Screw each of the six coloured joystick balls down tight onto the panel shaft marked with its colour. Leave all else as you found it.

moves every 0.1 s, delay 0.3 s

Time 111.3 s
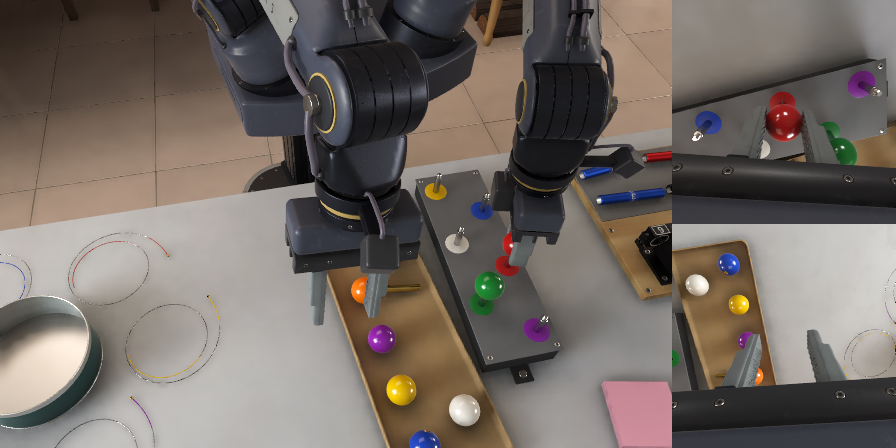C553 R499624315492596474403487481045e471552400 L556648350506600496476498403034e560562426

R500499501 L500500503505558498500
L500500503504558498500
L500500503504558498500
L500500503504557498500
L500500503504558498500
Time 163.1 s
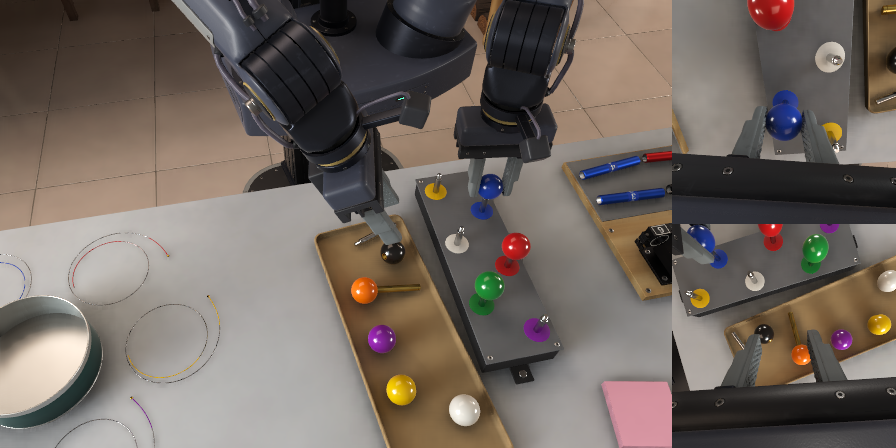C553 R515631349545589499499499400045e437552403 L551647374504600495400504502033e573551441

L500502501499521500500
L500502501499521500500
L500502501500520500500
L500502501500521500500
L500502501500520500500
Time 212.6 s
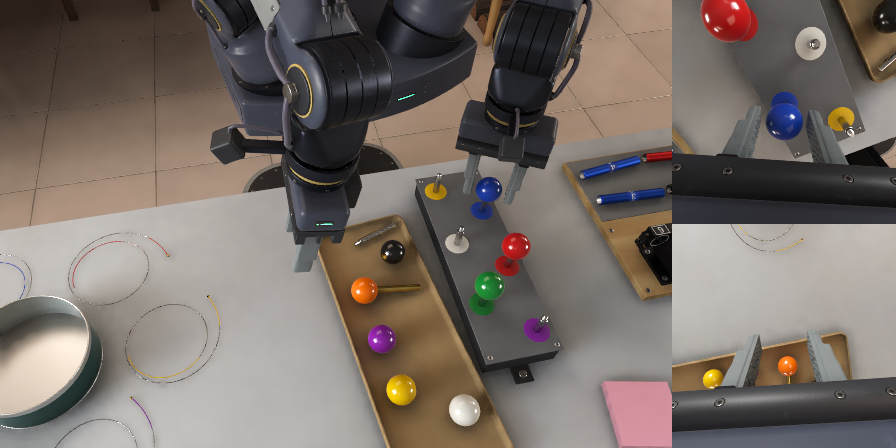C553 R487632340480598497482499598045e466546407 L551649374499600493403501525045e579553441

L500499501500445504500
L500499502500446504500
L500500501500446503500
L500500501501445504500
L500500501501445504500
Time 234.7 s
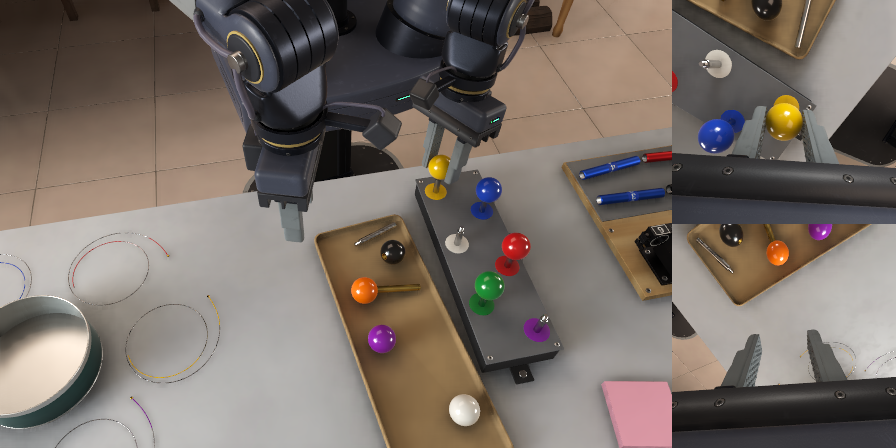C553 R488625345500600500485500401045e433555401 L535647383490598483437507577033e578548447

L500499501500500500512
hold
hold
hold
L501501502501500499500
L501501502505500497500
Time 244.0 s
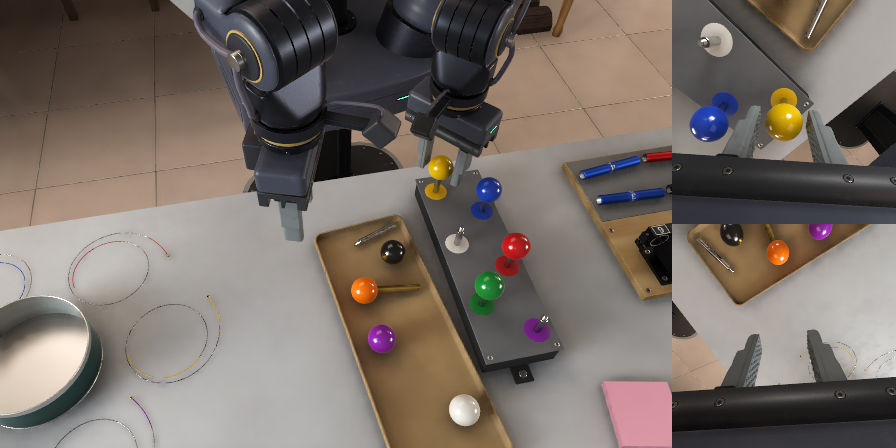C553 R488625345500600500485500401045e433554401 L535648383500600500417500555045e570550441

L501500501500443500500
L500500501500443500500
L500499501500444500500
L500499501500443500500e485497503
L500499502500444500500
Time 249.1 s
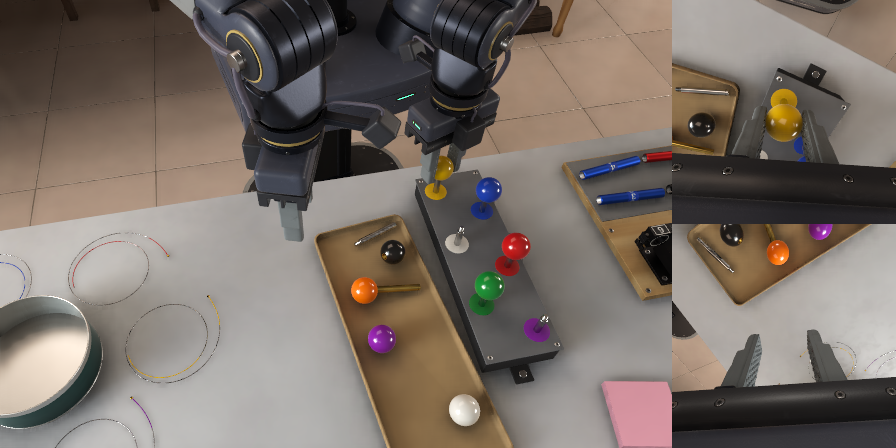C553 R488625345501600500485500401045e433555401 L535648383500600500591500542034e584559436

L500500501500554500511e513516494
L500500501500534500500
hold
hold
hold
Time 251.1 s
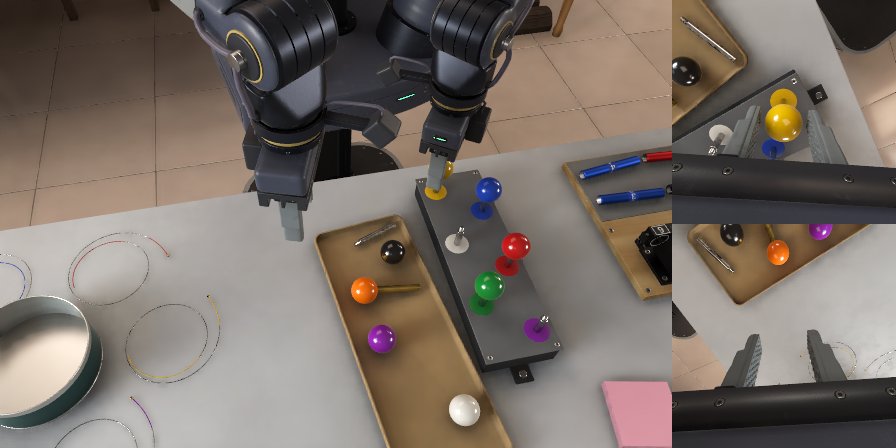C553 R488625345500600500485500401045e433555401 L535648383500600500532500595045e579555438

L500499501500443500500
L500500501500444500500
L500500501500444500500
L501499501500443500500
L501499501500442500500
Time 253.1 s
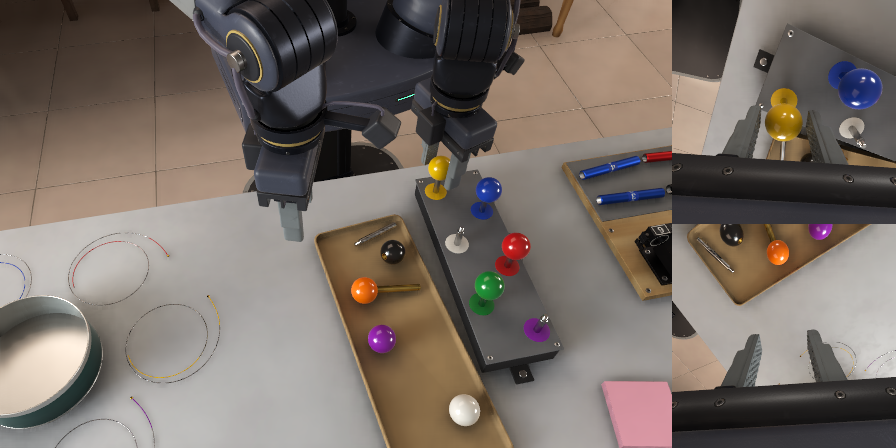C553 R488625345500600500485500401045e433555401 L535648383499600500558501419045e544544447

L501499501499484500460
hold
L501500501500499500460
hold
hold
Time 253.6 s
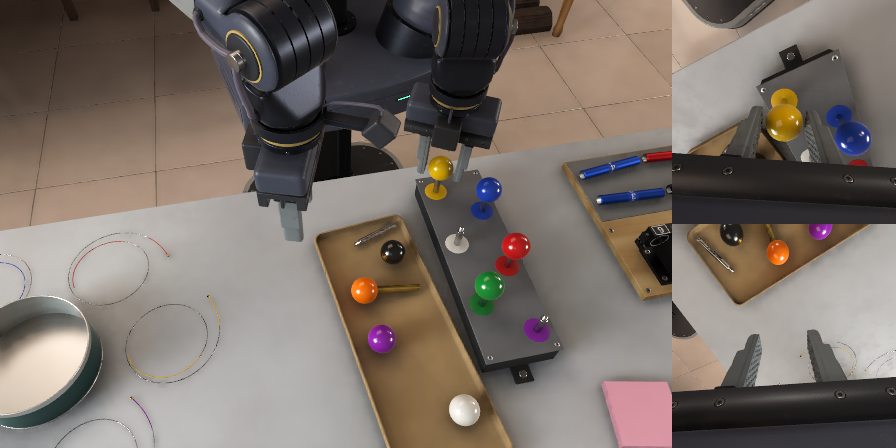C553 R488625345501600500485500401045e433555401 L535648383500600500595500469041e535545448

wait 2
R501499501500498500500 L500500501500523500500
R501499501501494499500 L500500501500546500500
R501499502502489498500 L500500501500557500500
R501499502502485497500 L500500501500557500500
R501499502502482497500 L500500501500556500500
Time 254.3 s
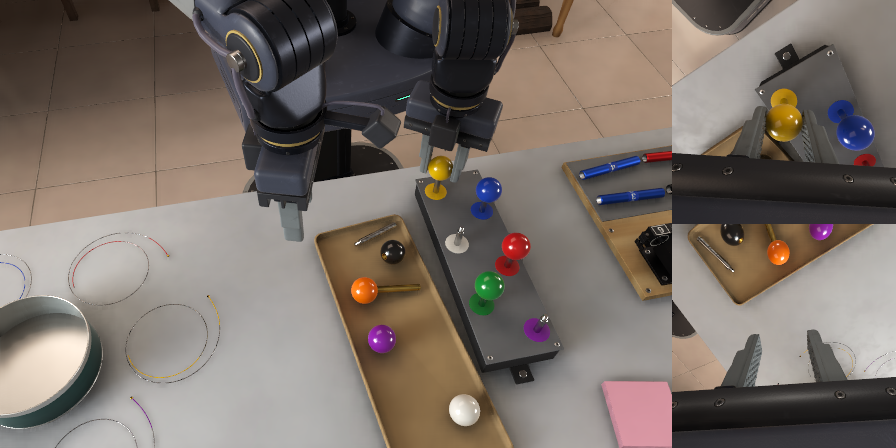C553 R488625345501600500487500401045e433555401 L535648383500600500587500451034e536545448

R501499502503481496500e493509493 L500500501500557500500
R501499502503481496500 L500500501500557500500
R501500502502482495500 L500500501500557500500
R501499503502482495500 L500500501500556500500
R501499502502481495500 L500500501500556500500
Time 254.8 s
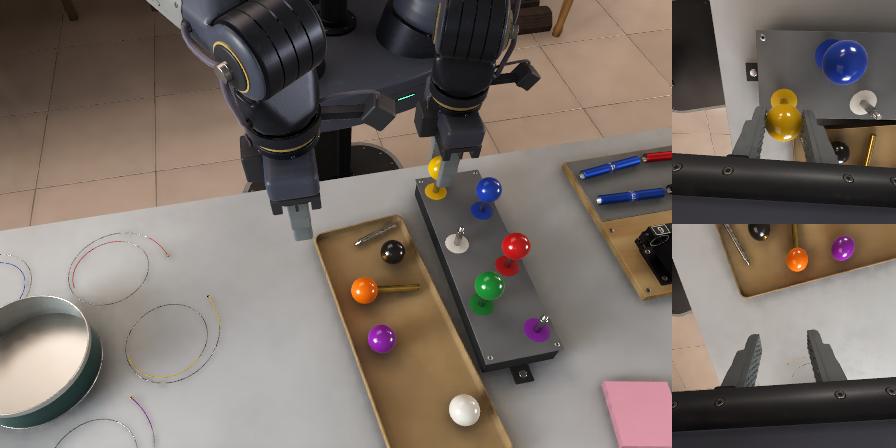C553 R488624346505600505514504401045e431557399 L535648383500600500513500401034e547544446

R501499502501481495500 L500500502500557500500
R502499502501482495500 L500500502500557500500
R501499503501483495500 L500500502501556500500
R501499502501483495500 L500500502501557500500
R501499502500487495500 L500500502500556500500
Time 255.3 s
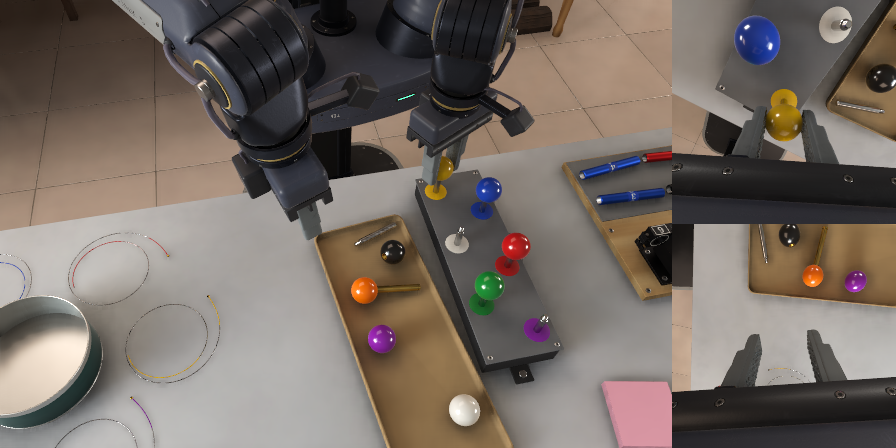C553 R489625346512599512549504413045e428561396 L535648383500600500416500446034e557545444

R501499501500492497500 L500500502500556500500
R500499502500496499500 L500500502500557500500
L501500502500558500500
L501500502500557500500
L501500502500557500500
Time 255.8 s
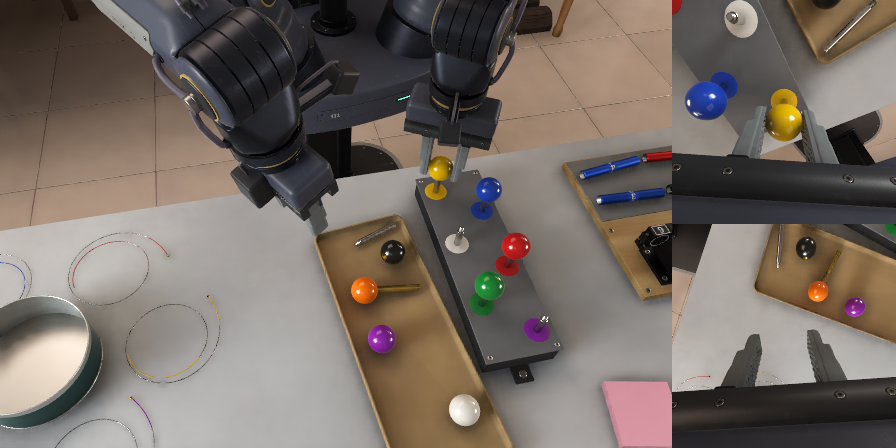C553 R489624347516597516567501426045e426564395 L535648383500600500406500533034e566548442

L501500502500556500500
L501500502500557500500
L501500501500556499500
L501500501500556499500
L501500501500557500500
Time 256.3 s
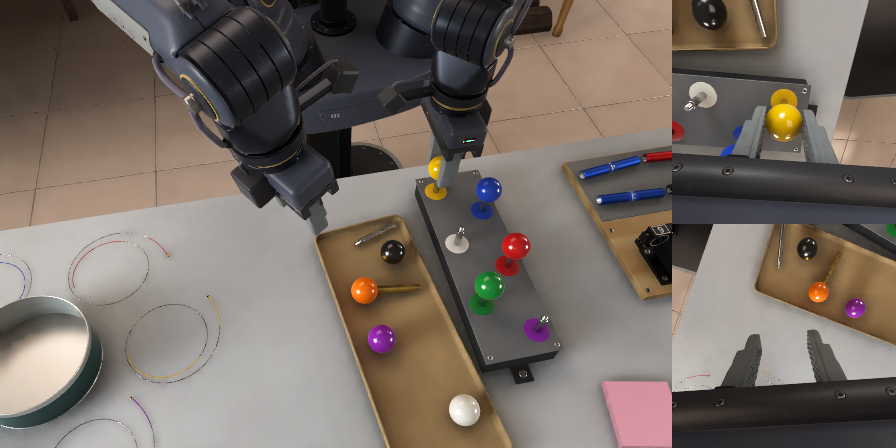C553 R489624347516597516568501427045e426564395 L535648383500600500480500598034e575552440

L501500501500556500500
L501500501500558500500
L501500501500558500500
L500500501500556500500
L500500501500557500500
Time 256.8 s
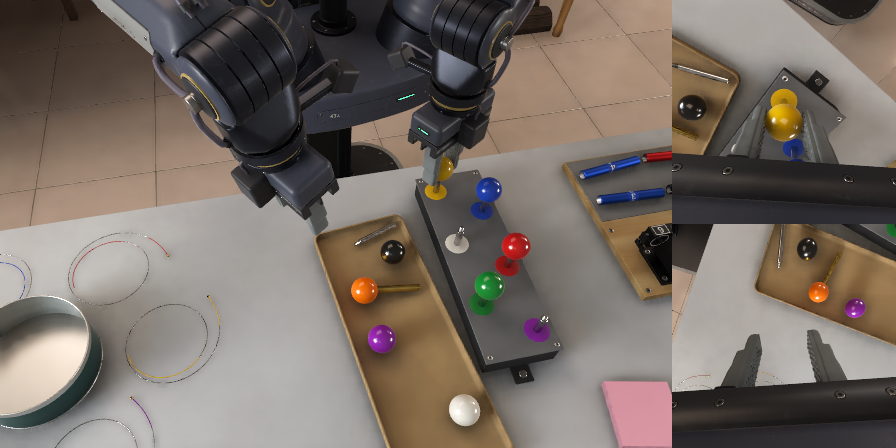C553 R489624347516597516568501427045e426564395 L535648383500600500580500560034e582557437

L500500501500557500500
L500500501500553500511e513516493
L500500501500535500500
hold
hold
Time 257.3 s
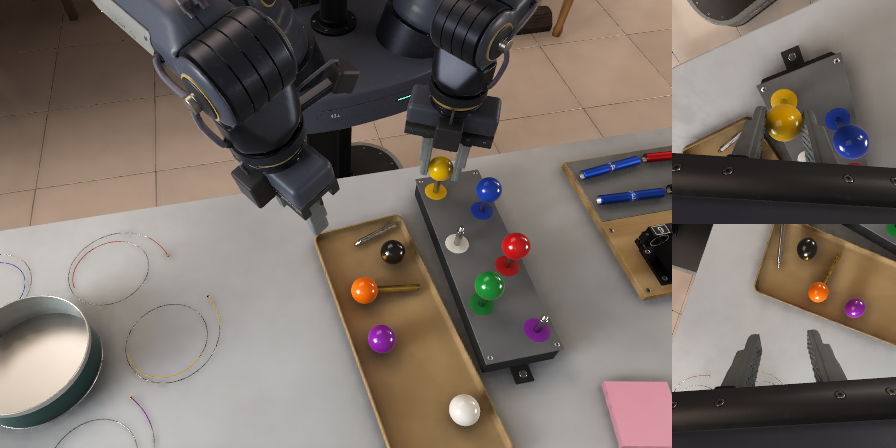C553 R489624347516597516568501427045e426564395 L535648383500600500593500464034e588563435

hold
hold
L500499501500496500500
L500499501500477500500
L500499501500456500500
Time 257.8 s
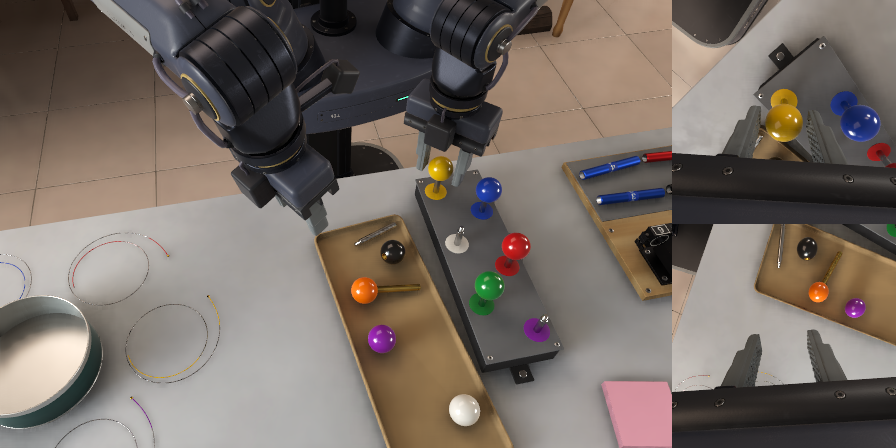C553 R489624347516597516568501427045e426564395 L535649383500600500584500446045e590566433

L501499501500445500500
L501500501500444500500
L501499501500442500500
L500499502500443500500
L500499501499443500500
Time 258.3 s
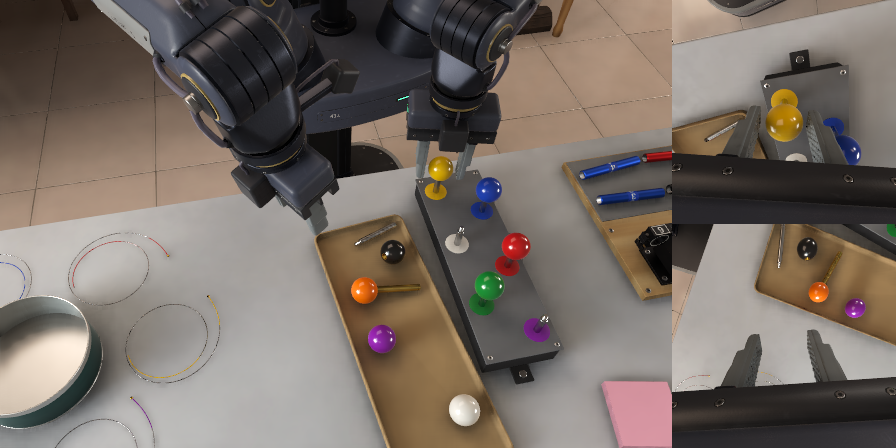C553 R489624347516597516568501427045e426564395 L535648383500600500600500493045e587562435

L500500501500443499500
L500499501500442500500
L500499501500443500500
L501499501500442500500
L501499501500444500500
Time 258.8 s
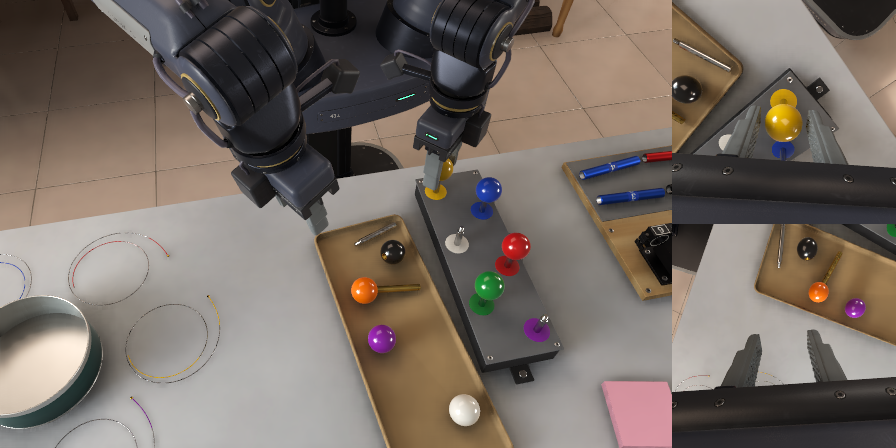C553 R489624347516597516568501427045e426564395 L535649383500600500548500588045e580556438

L501499501500444500500
L500500502500444500500
L500500501500443500500
L501499501500444500500
L501499501500442500500
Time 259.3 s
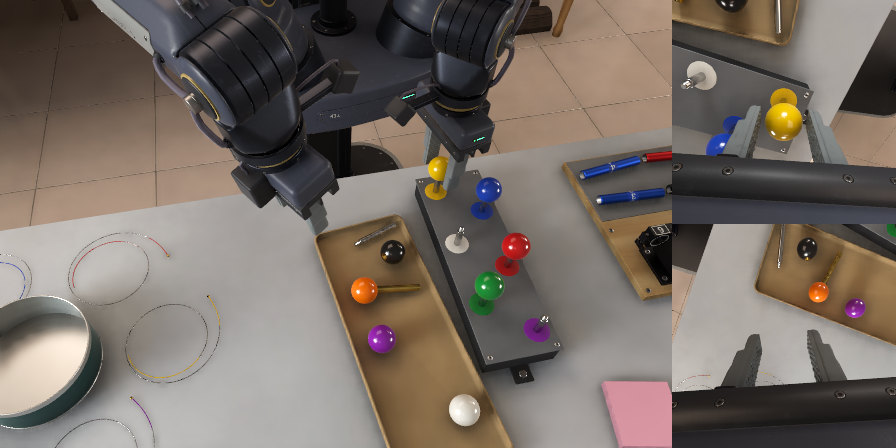C553 R489624347516597516568501427045e426564395 L535648383500600500458500591045e572551440

L500499501500443500500
L500499501500443500500e486496502
L500499501500442500500
L501499501500443500500
L501500501500443500500
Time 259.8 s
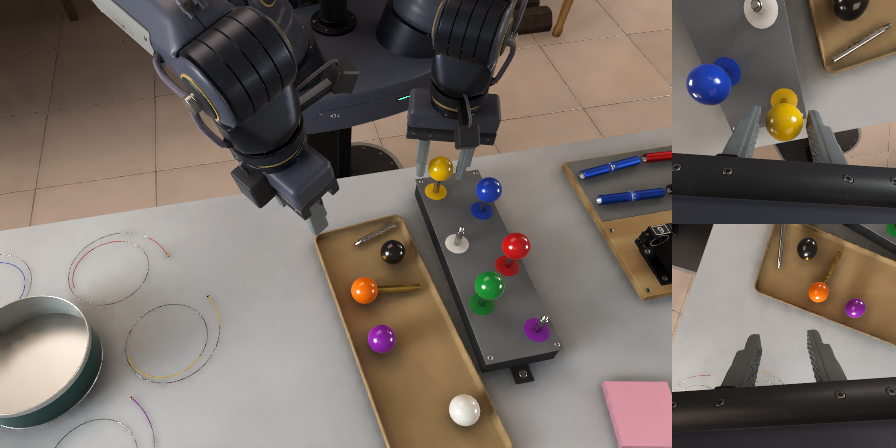C553 R489624347516597516568501427045e426564395 L535649383500600500400500501045e564547443

L500499501500442500500
L500499501500443500500
L500499501500443500500
L501500501500443500500
L501500501500442500500
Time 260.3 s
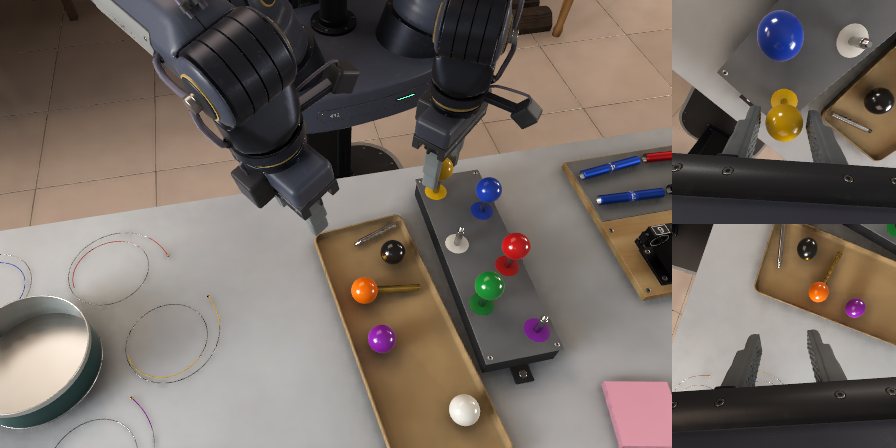C553 R489624347516597516568501427045e426564395 L535648383500600500448500415045e555545445

L500499501500443500500
L500499502500443500500
L501500502500446500460
L501500501500464500460
L500499501500484499460
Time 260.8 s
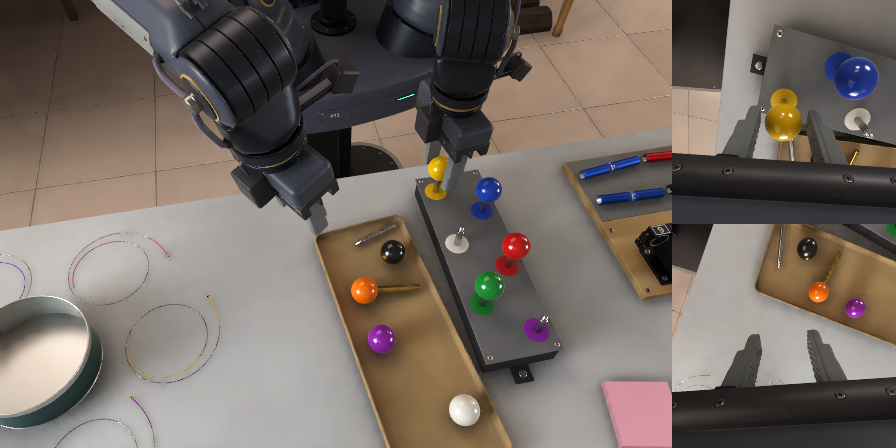C553 R489624347516597516568501427045e426564395 L535648383499600500546501411045e545544446

L500499501500496499462
hold
hold
L501499501499500500500
hold
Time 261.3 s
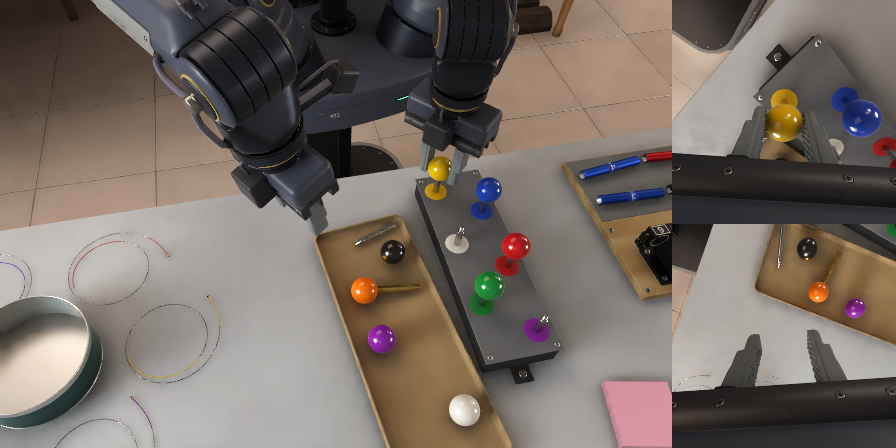C553 R489624347516597516568501427045e426564395 L535649383500600501579500439034e538545447

hold
R501499501 L501499501500523500500
L500499501500546500500
L500499501499557500500
L500500501499558500500
L500499501500557500500
L500499501500558500500
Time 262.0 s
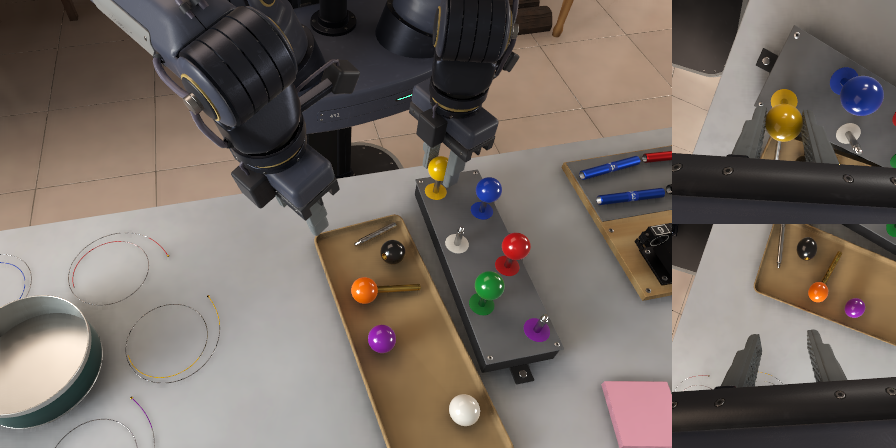C553 R489624347516597516568501427045e426564395 L535649383500600500548500412034e542544447

L500499501500558501500
L500500501500557501500
L500500501500558500500
L500500501500557500500
L500500501500558501500
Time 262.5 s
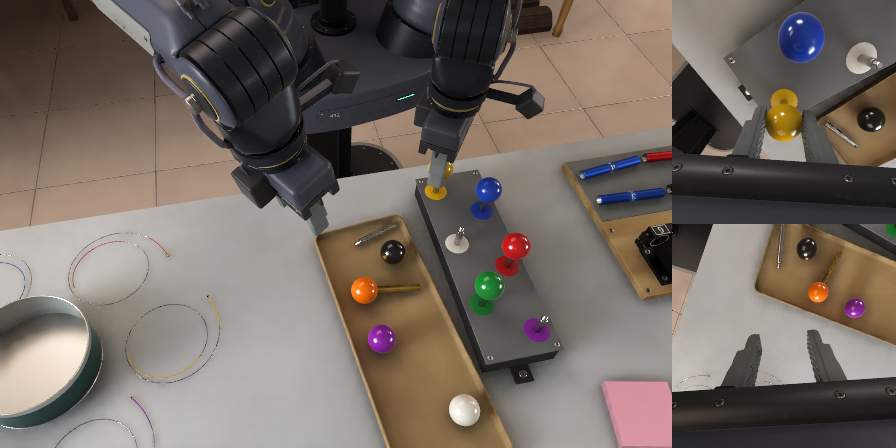C553 R489624347516597516568501427045e426564395 L535649383500600500448500414034e553545445

L500500502500558500500
L500500502500558500500
L500500502500557501500
L500500502500558500500
L500500502500559500500
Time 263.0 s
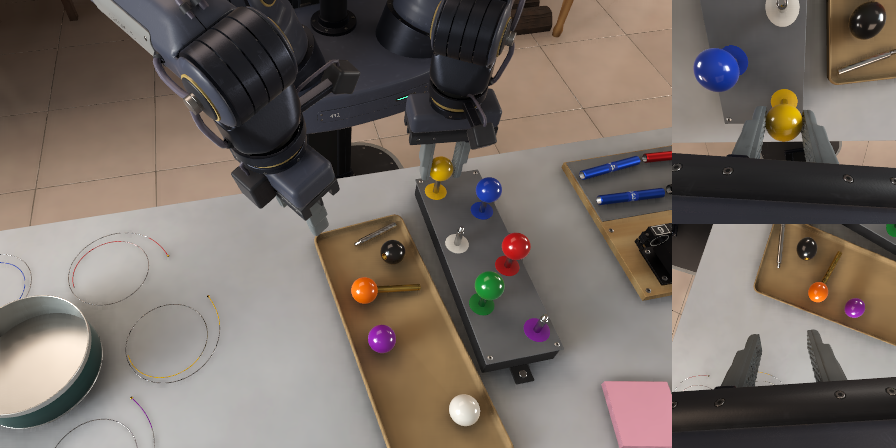C553 R489624347516597516568501427045e426564395 L535649383501600500400501491034e562547443

L500500502501558500500
L500500501501557500500
L500500501500557500500
L500500501500558500500
L500500501500557500500
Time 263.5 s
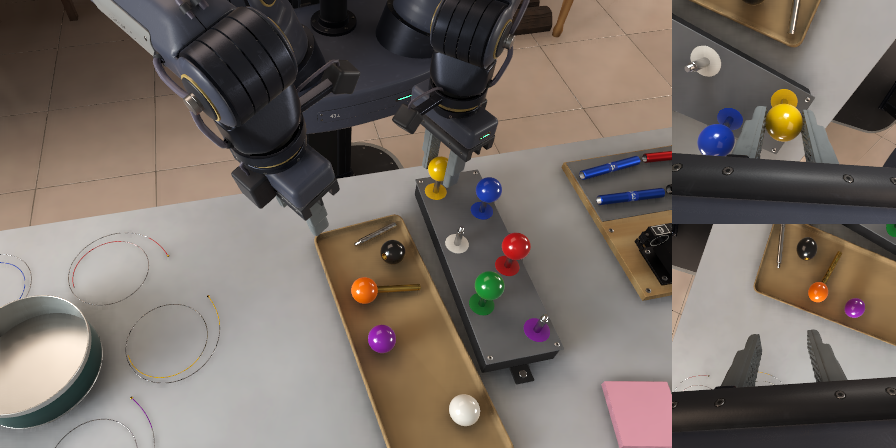C553 R489624347516597516568501427045e426564395 L535649383500600500450500587034e571550441

L500500501500558500500e518513494
L500500501500558500500
L500500501501557500500
L500500501501557500500
L500500501500558500500
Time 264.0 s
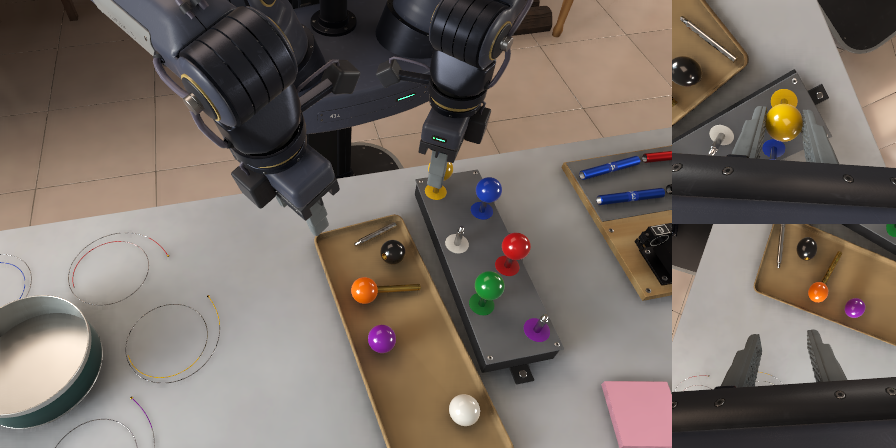C553 R489624347516597516568501427045e426564395 L535649383500600499550500587034e579555438

L500500501500558500500
L500500501500558500500
L500500501500559500500
L500500501500554500511
L500500501500534500500
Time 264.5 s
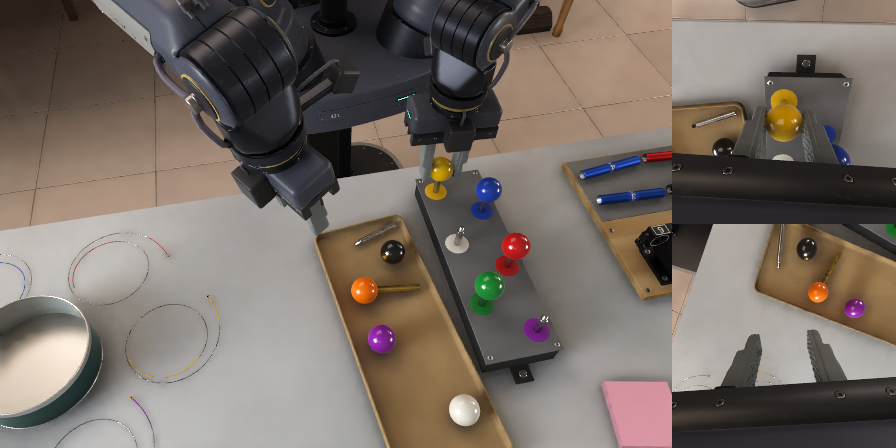C553 R489624347516597516568501427045e426564395 L535649383500600500600500502034e586561435

L500499501500514500500
hold
hold
hold
L501500501500496500500
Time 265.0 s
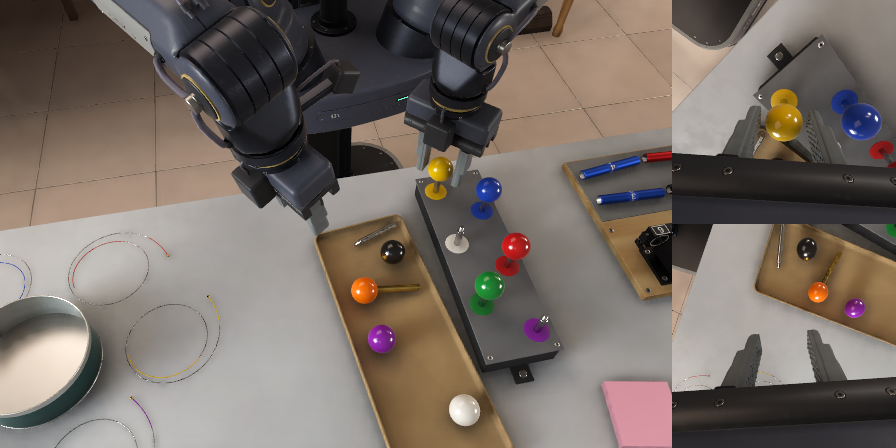C553 R489624347516597516568501427045e426564395 L535649383500600500582500443044e590566433

L501500501500477500500
L500499501500456500500
L500499501500444500500
L500499502500442500500e490489504
L501499501500442500500
L500500501500443500500
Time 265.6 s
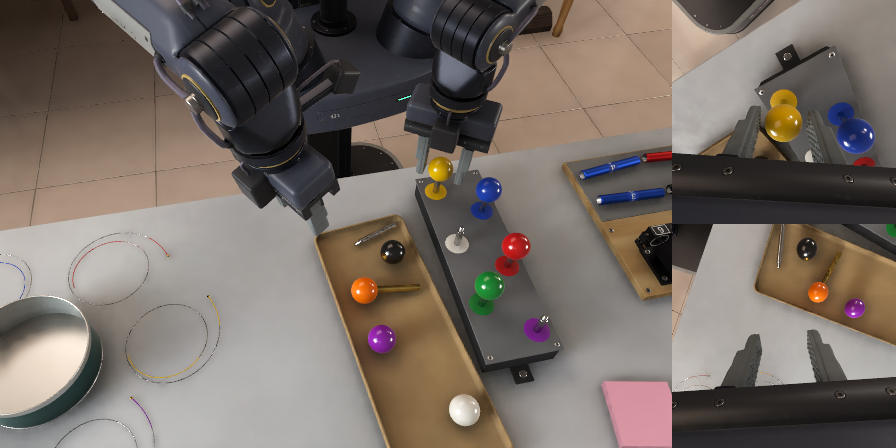C553 R489624347516597516568501427045e426564395 L535649383500600500596500472045e588564434

L500500501500443500500
L500499502500443499500
L501499501500443499500
L501499501500443500500
L500499501499442500500
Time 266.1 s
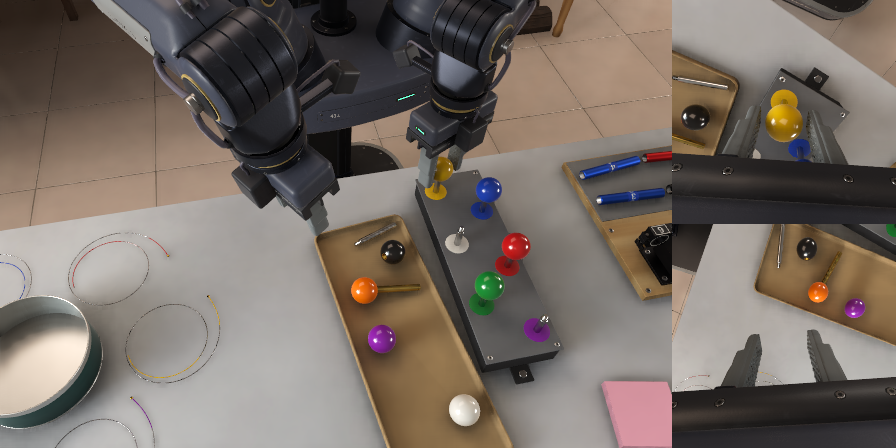C553 R489624347516597516568501427045e426564395 L535649383500600500573500568045e582557437

L500499501500441500500
L500499501500442500500
L501499501500443500500
L500499501500443500500
L500499501500443500500
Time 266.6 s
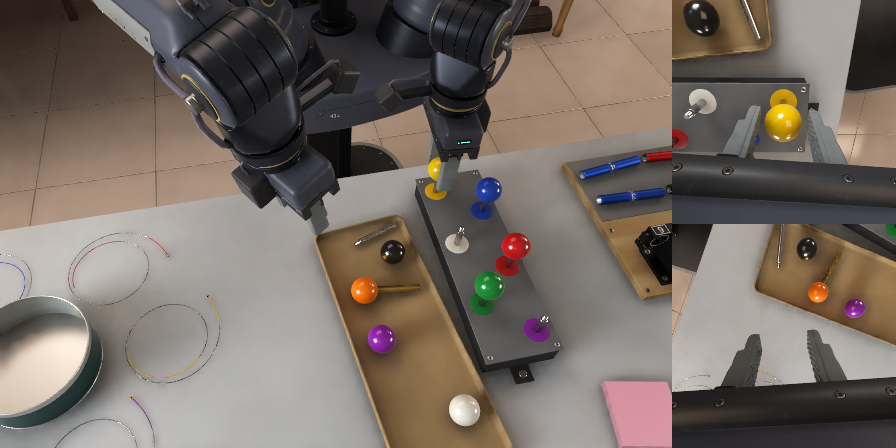C553 R489624347516597516568501427045e426564395 L535649383500600500478500598045e574552440

L500500501500442500500
L501500501500443500500
L501499502500443500500
L501499501500443500500
L500499501500442500500
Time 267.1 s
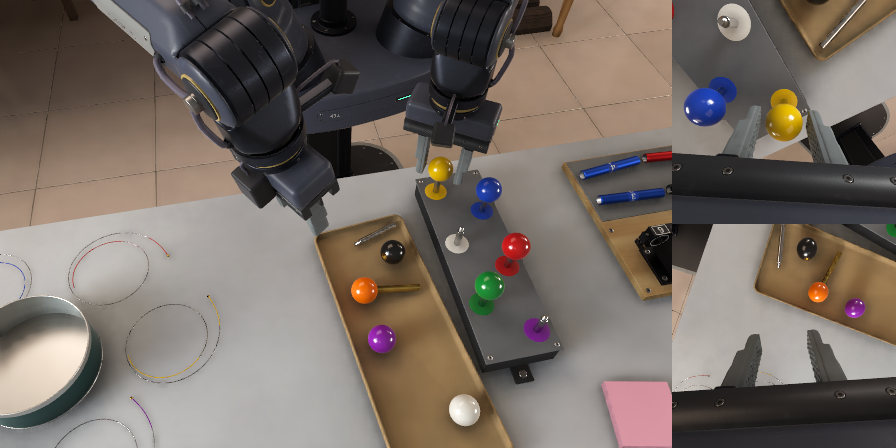C553 R489624347516597516568501427045e426564395 L535649383500600500405500530045e566548442

L500499501500442500500
L500499501500443500500
L500500501500443500500
L501500501500442500500e483498502
L501500502500442499500
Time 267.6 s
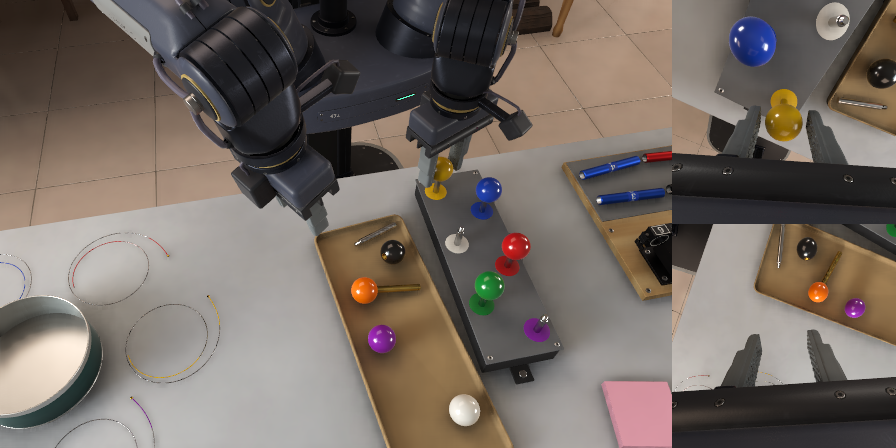C553 R489624347516597516568501427045e426564395 L535649383500600501426500433045e557545444

L501499502500442499500
L500499501499443500500
L500499501499443500500
L500500501500446500460
L500499501500464500460
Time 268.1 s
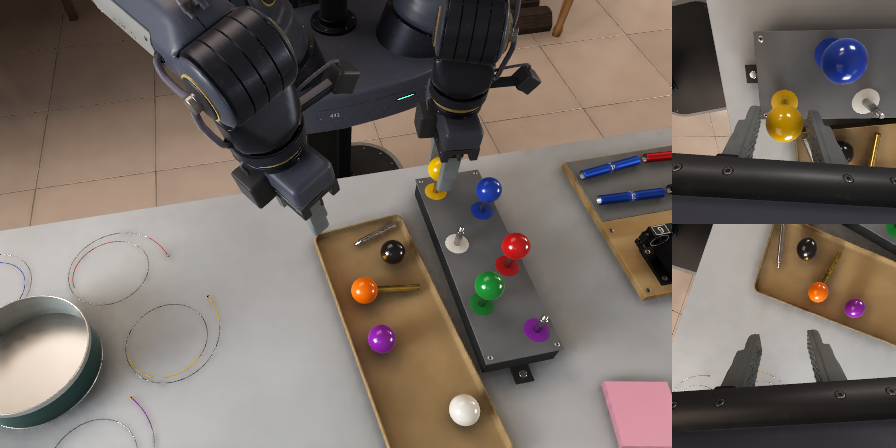C553 R489624347516597516568501427045e426564394 L535649383500600501519501402045e546544446

L501499501500484500460
L501500501500496500500
L501500501500499500465
hold
hold
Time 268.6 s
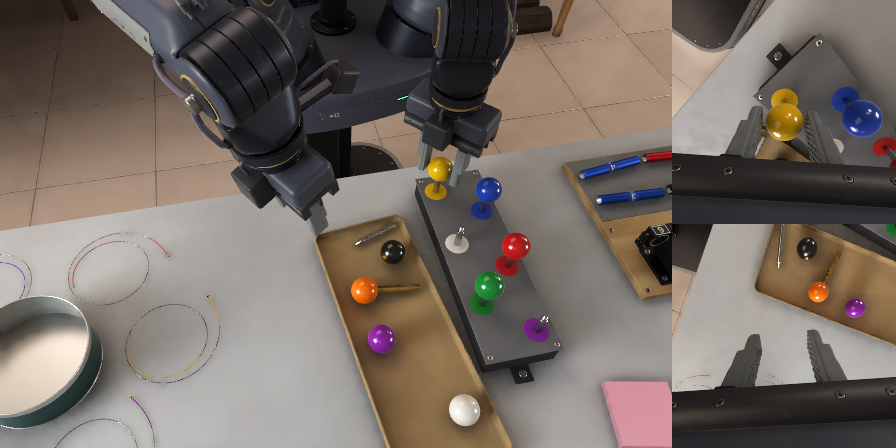C553 R489624347516597516568501427045e426564394 L535649383500600500581500441035e538545447

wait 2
L501500501500523500500
L501500501500547500500
L501500501500558500500
L501500501500557500500
L501500501500558500500
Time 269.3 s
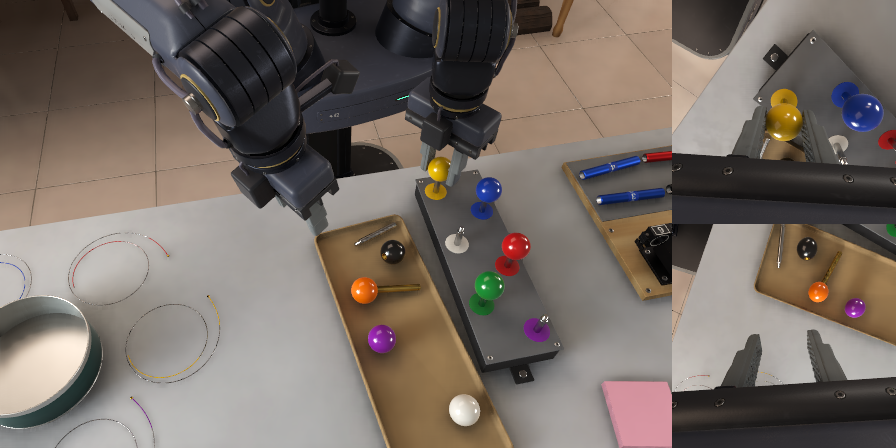C553 R489624347516597516568501427045e426564394 L535649383500600500575500433034e539544447

L501500501500558500500
L501500501500558500500
L501500501500558500500
L501500501500557500500
L501500501500558500500
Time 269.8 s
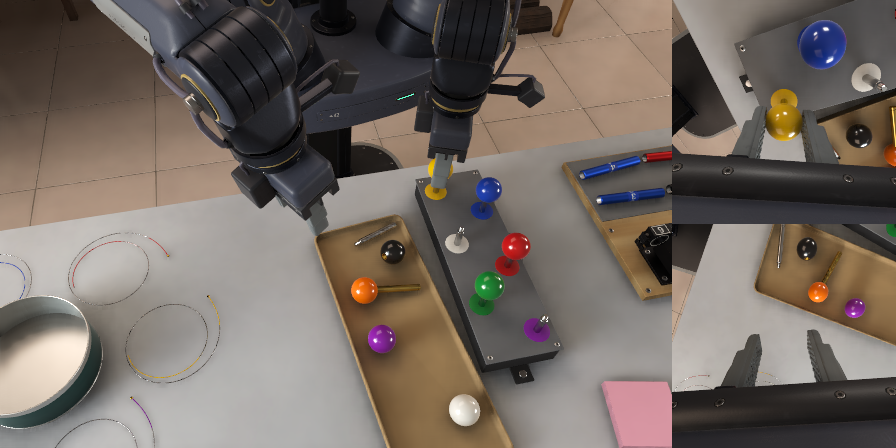C553 R489624347516597516568501427045e426564394 L535649383500600500469500405034e550544445

L501500501500558500500
L500500501500557500500
L500500501500558500500
L500500501500558500500
L500500501500557500500
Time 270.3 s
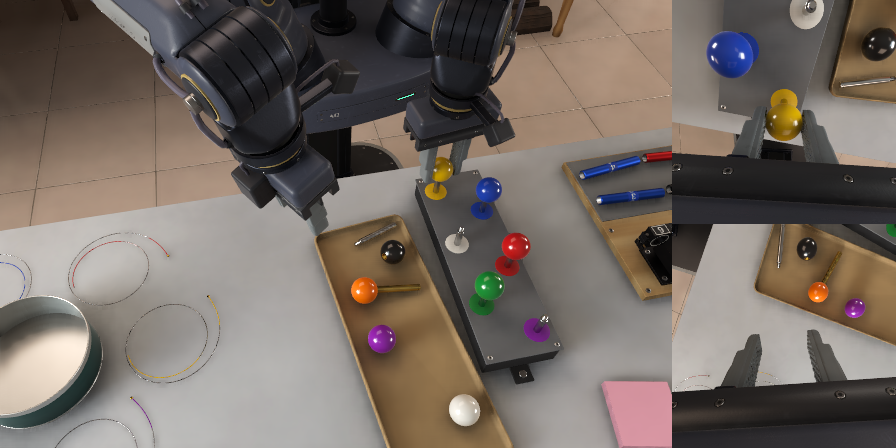C553 R489624347516597516568501427045e426564394 L535649383500600500403500477034e560546443

L500500501500558500500
L500500501500559500500
L500500501500558500500e519511494
L500500501500558500500
L500500501500558500500
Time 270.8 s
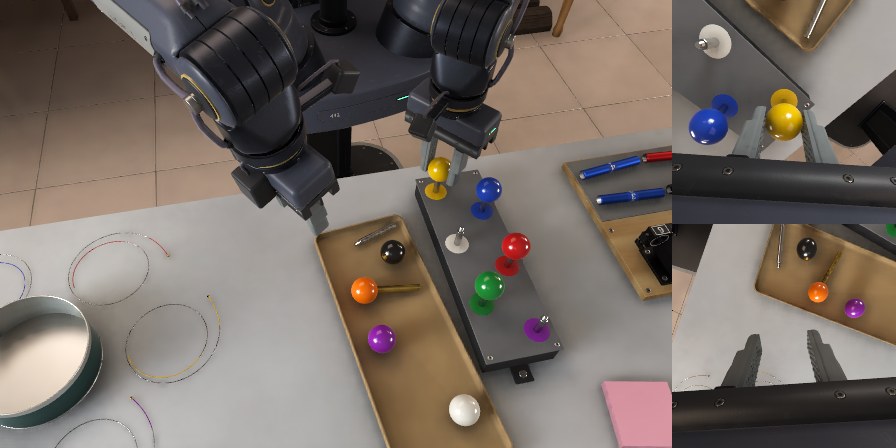C553 R489624347516597516568501427045e426564395 L535649383500600500424500565034e569549441

L500500501500557500500
L500500501500557500500
L500500501500558500500
L500500501500557500500
L500500502500557500500
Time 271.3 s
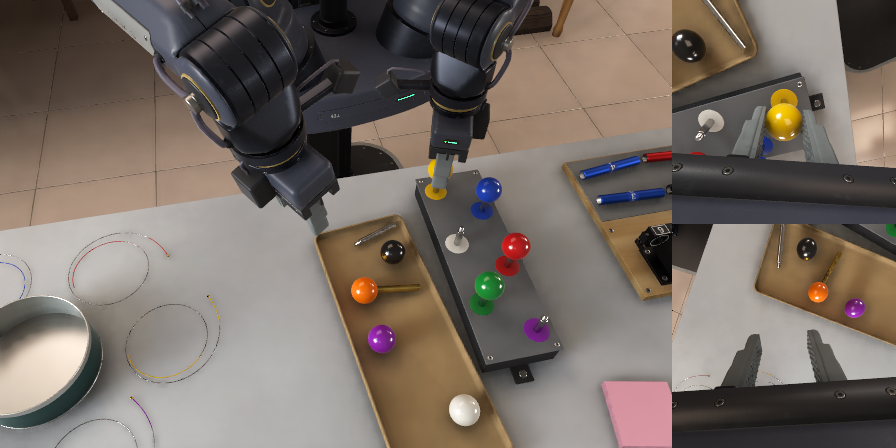C553 R489624347516597516568501427045e426564395 L535649383500600500528500596034e578554439

L500500502500558500500
L500500502500558500500
L500500502500558500500
L500500502500558500500
L500500502500554500511
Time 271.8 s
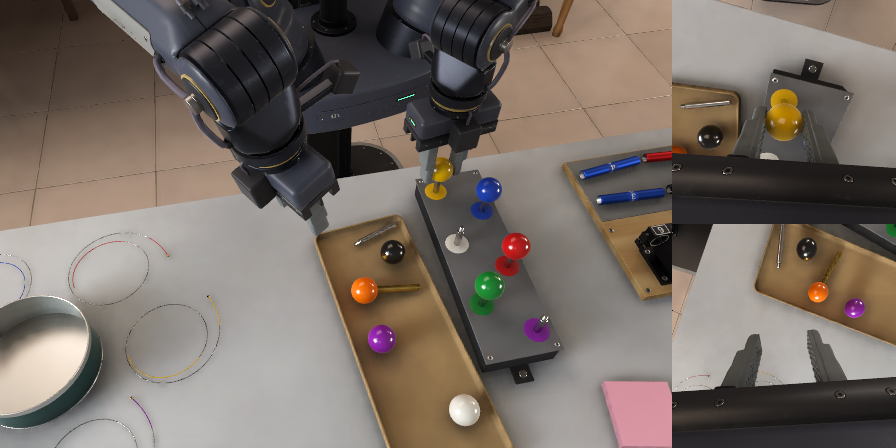C553 R489624347516597516568501427045e426564395 L535649383500600499597500525034e585560436

L500500501500535500500
L500500501500513500500
hold
L501500501500496500500
L501499501500477500500
